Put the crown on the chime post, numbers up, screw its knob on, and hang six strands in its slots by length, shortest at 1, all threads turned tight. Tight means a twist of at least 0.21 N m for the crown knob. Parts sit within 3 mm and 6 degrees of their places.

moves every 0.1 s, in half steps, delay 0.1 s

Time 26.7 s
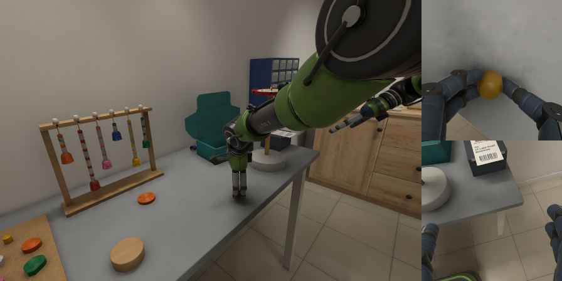C520 R624559432460570559583500556126t500425646i512574647m488574647e622497335 L517596387500600500501500600021t500519645i512482647m488481647e541493301

L502444499
L506426501
L511408509500502500500
L521392522500504500500
L527378535500506500500
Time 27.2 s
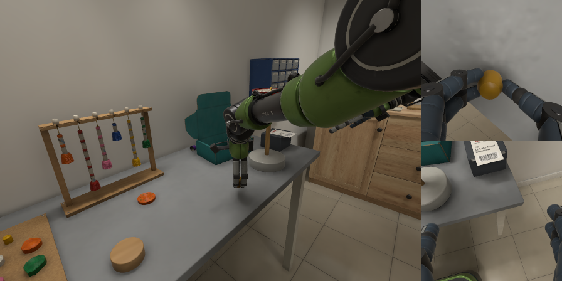C520 R624559432460570559583500556126t500425646i512574647m488574647e622497335 L518584388500600500501500600021t500519645i512482647m488481647e543496294

L532372541500506500500
L534368545500506500500
L536368543500506500500
L536368543499506498500
L536368541499506498500
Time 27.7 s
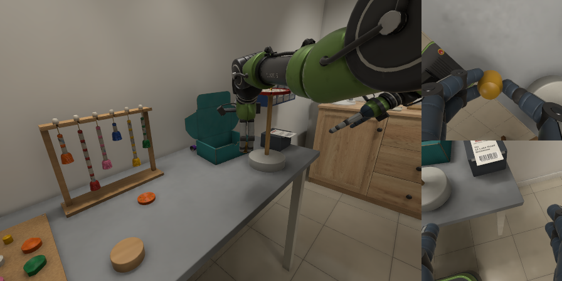C520 R624559432460570559583500556126t500425646i512574647m488574647e622497335 L525558397500600500505500600021t500519645i512482647m488481647e545495295

L536368543499506498500
L534368542500506500500
L534368545500506500500
L538370547500508500500
L544378555500508500500
